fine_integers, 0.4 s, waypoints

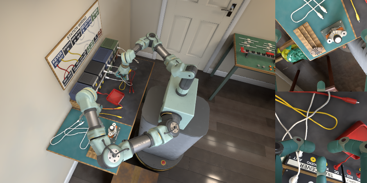R 475 -198 127, 17 1 -98, 5 100 2, 24, tips 0 -20 132, 17 10 132, -17 10 132. L 458 282 310, 0 0 -100, 0 -100 0, 142, tips 0 82 147, 71 -41 147, -71 -41 147. Base. Camera 152 599 1190, 12 -55 -83, -95 -29 5
47490,-19823,12701,790,29669,212,2423,0,-2009,13237,1738,1003,13235,-1726,1045,13246,45775,28181,31014,31401,18,-37,14210,0,8200,14657,7109,-4104,14653,-7108,-4104,14653,0,0,0

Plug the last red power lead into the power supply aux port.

41474,-18914,10850,-9927,29189,-108,2379,0,-2001,13237,1717,983,13219,-1706,1023,13231,45786,28098,31028,31398,18,-37,14210,0,8202,14656,7109,-4105,14653,-7109,-4104,14653,40,2,5
